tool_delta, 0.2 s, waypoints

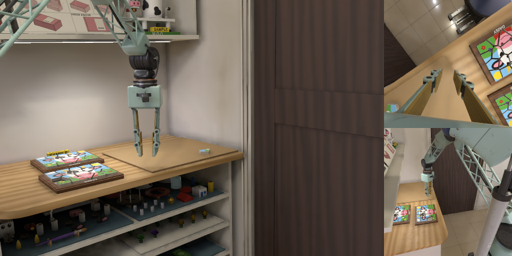R -179 349 1450, -2 100 -1, -100 -2 4, 40. Base. Camera 425, -1 18 98, 100 3 0

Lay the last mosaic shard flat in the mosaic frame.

R416413497502498501506 B500500500
